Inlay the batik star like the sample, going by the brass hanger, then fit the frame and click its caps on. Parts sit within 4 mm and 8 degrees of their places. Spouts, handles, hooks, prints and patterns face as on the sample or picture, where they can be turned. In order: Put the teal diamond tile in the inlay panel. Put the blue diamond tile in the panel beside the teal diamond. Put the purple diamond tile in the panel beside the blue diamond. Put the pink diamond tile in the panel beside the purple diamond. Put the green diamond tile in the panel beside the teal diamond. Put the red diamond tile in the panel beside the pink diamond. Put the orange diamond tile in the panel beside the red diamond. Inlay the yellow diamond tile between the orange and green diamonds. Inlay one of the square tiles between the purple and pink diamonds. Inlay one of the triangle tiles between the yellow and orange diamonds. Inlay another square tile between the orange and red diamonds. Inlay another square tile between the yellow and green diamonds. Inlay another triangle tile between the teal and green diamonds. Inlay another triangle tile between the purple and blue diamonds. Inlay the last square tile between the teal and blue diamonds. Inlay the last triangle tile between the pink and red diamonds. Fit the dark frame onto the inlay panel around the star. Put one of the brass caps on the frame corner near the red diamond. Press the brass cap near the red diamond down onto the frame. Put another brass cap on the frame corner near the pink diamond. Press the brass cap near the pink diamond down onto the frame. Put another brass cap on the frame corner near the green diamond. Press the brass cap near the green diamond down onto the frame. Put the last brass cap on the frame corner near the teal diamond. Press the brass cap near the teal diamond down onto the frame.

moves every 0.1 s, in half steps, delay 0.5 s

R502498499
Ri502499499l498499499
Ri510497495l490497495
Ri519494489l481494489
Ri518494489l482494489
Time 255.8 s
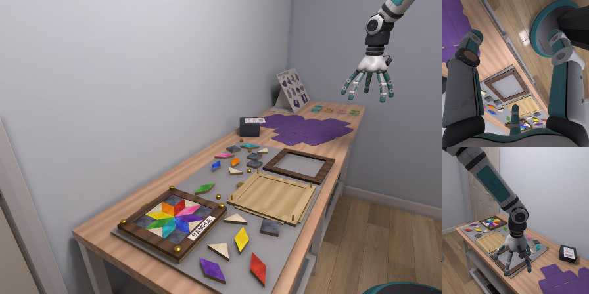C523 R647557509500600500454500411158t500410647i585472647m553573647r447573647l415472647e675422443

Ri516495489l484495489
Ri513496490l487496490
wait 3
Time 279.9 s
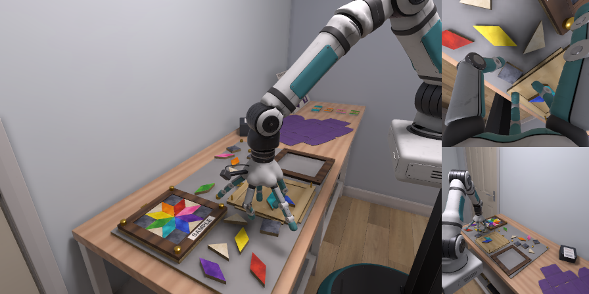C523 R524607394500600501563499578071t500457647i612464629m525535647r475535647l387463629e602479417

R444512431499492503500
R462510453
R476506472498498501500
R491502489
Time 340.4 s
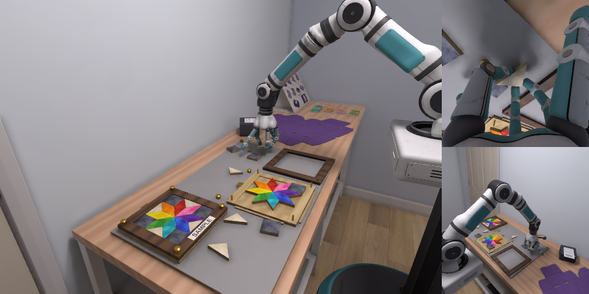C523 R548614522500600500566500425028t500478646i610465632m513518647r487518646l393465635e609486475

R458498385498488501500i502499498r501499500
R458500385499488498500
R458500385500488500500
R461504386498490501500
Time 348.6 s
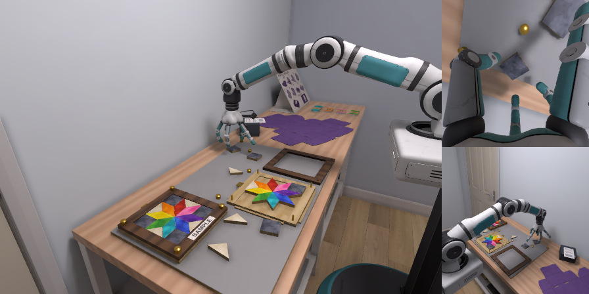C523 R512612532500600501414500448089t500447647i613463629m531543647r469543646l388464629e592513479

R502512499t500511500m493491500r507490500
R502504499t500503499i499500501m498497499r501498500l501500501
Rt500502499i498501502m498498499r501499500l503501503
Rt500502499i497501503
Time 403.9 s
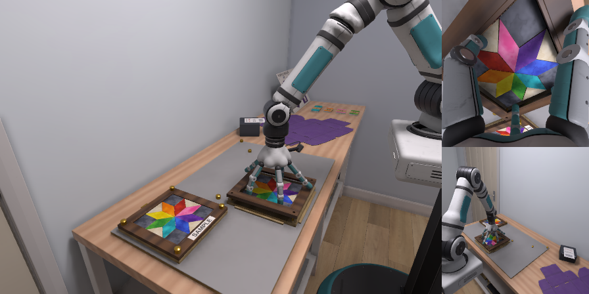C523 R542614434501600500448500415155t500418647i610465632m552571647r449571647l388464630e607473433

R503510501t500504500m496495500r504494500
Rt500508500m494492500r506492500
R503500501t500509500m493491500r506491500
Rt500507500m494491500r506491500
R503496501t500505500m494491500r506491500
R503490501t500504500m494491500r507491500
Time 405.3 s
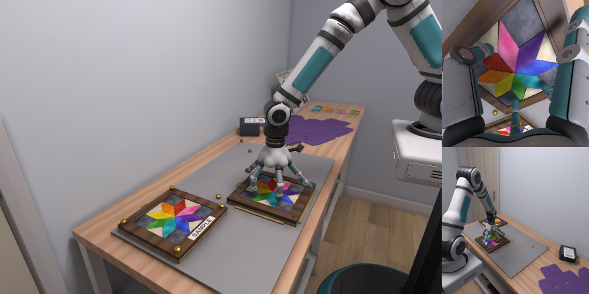C523 R542613434501600500448500415112t500433647i610465632m537551647r464550647l389464631e608473433

R489488636500496500500t500510500m493490500r507490500
R489494640502496499500t500511500m493490500r507490500
R489496640t500511500m493490500r507491500
R488498638501498502500t500511500m496495500r503495500
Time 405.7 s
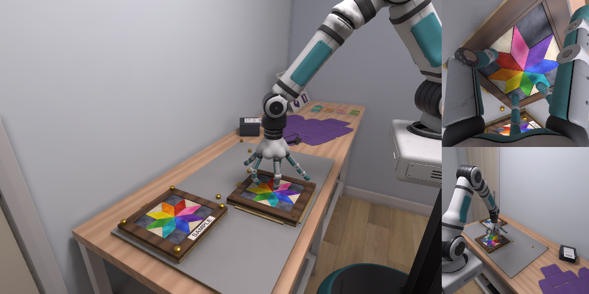C523 R541609442501600500448500415088t500442647i610465632m530541647r472539647l389464631e609471437

R488500638501496502500t500511500m496495500r503496500
R489502640503496501500t500511500
R490506637503496501500t500505498i502499498m496495498r504495498l499499498
R491512623t500516492i500499500m490486492r510487492l501500501
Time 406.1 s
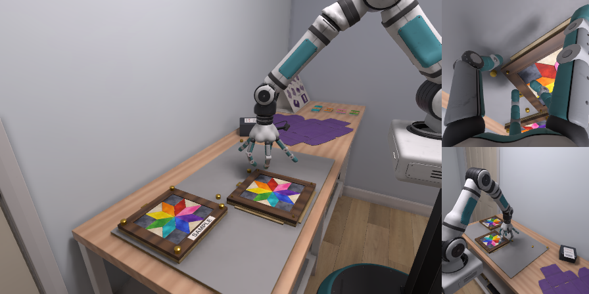C523 R538607471500600499450499413062t500454647i610464632m522530647r480528647l389464631e609474449

R491514604500498500500t500502500i502499497m500500499r500501500l498499498
R494512571t500501502m502503501r497503501
R498508543t500496504
R500502519503500501500t500505497i502500499m497496498r502496498l500500499
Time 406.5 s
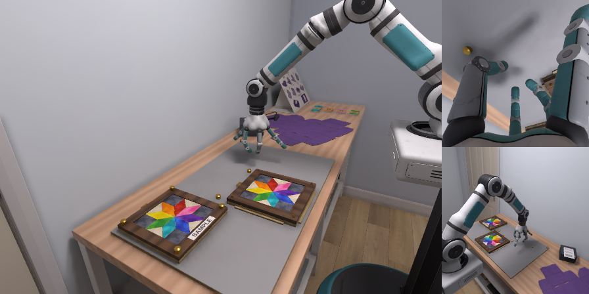C523 R535607501500600499452499412043t500467647i610464632m517523647r484522647l389464631e606482463

Rt500501500m501501501r499502501l499499499
Ri504499496l498499498
hold
Rr499502501l498500498
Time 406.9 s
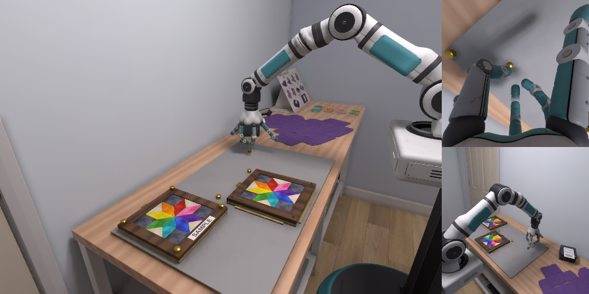C523 R533611524500600499454499411031t500474645i610464632m513518645r487518645l389464631e603492475

hold
hold
R501498497
hold
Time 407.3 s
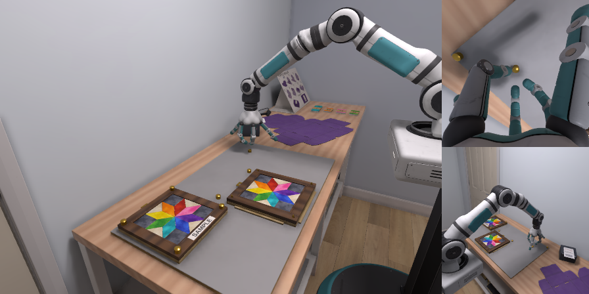C523 R532611527500600500454500411033t500475645i611464631m514519646r486520646l389464631e602494476

hold
hold
R503518501t500503500m498497500r502497500
R502534499t500504500m497496500r503496500
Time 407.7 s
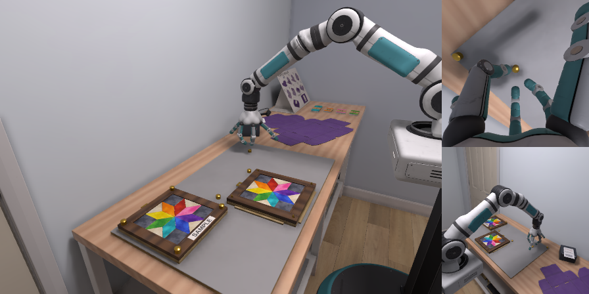C523 R532611527500600500454500411036t500474646i613464629m515521647r485521647l387464629e602494476

R502540499t500504500r503496500
R502536499t500504500m497496500r503495500
R502526499t500504500m497496500r503495500
R502514499t500504501m497496500r503495500
R503504501t500504501m497496500r504495500
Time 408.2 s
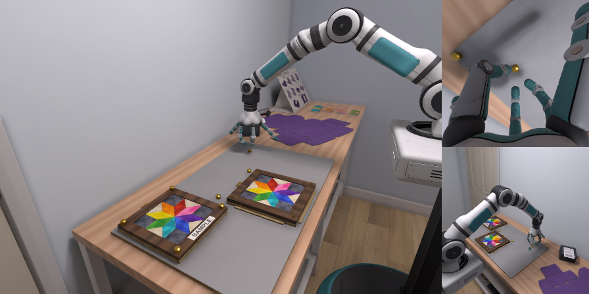C523 R532613527500600500454500411036t500474646i613464629m515521647r485521647l387464629e602495476

Rt500505500m497496500r504495500
Rt500506500m497496500r504495500
Rt500506499m497495499r504495499
Rt500502499i499500501m498498499r502497498
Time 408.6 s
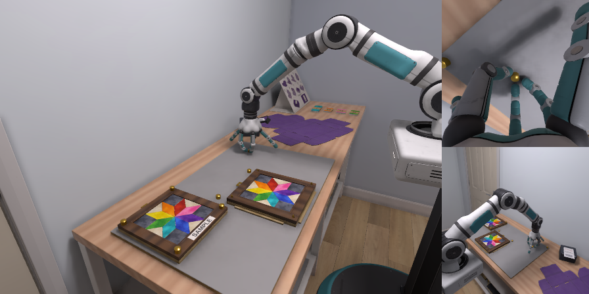C523 R532621526500600500454500411024t500480646i613464629m512516647r488516647l387464629e600499478

Rt500502498i497501502l502500502
R502498499i496501503l504501503
R502486499i496501503l504501504
R501470497i499500501m499499499
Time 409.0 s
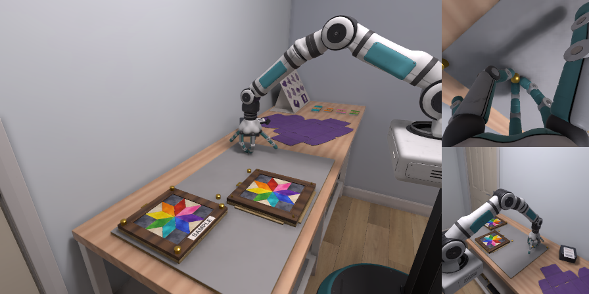C523 R532621526500600500454500411014t500484647i613464629m509512647r492512648l387464629e599499478

R503454489
R502446473i499500501
R503448444500502500500m499498499l500500499
R504462418500504500500
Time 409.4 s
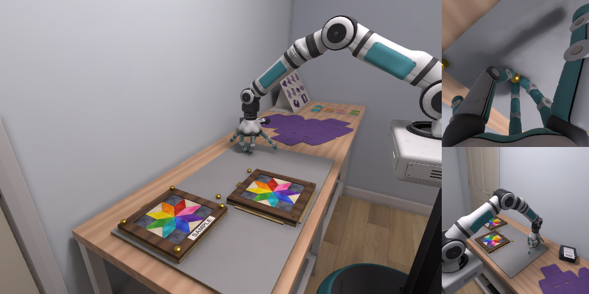C523 R532621526500600500454500411013t500484647i610464631m509512647r492511647l388464630e599499478

R504480395500504500500
R506494379500504500500
R506500372500506500500
R506502375497506499500
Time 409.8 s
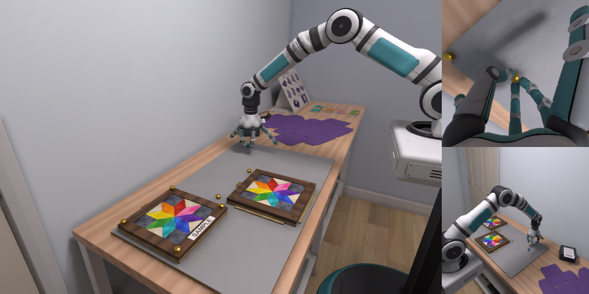C523 R532613524500600500454500411014t500484647i609464632m509512647r492511647l391465633e602493475

R504504387497504499500
R504504406498504501500
R504504434
R503502463500502500500
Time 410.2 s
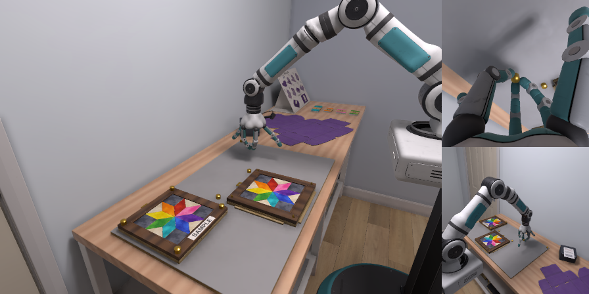C523 R533608501500600501451500413014t500484647i608465633m509512647r492511647l394466636e604483463

R504500484
R502500496497500499500
hold
hold
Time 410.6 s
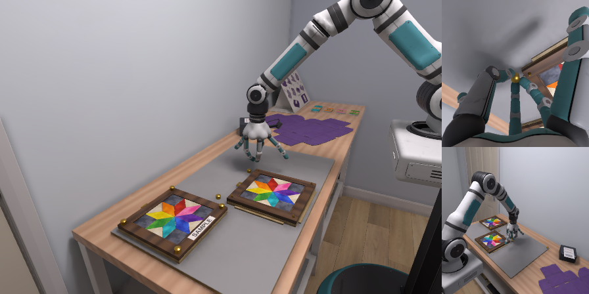C523 R534609476500600500448500415014t500484647i608465633m509512647r492511647l395466636e605477452

hold
hold
hold
R504496502
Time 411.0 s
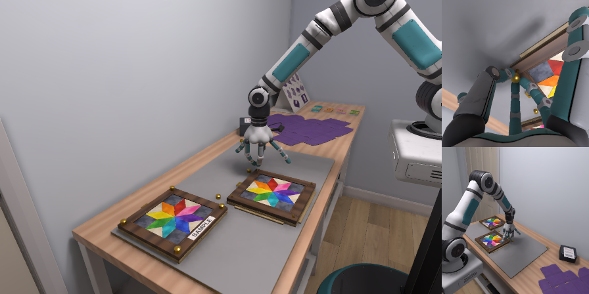C523 R534610471500600500447500415014t500484647i608465633m509512647r492511647l395466636e605477450

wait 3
R504508495
R505518492
R504516495
R502510499501500502500
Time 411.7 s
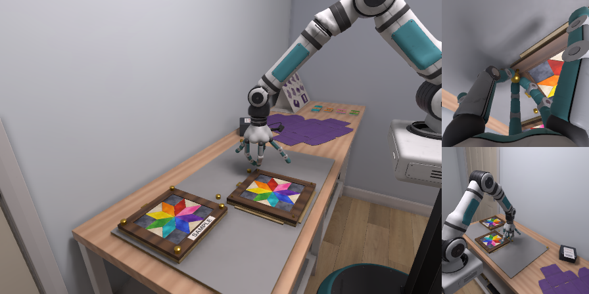C523 R534610471500600499447500415014t500484647i608465633m509512647r492511647l395466636e605477450

R503506501
R503506501
R503508501
R503508501
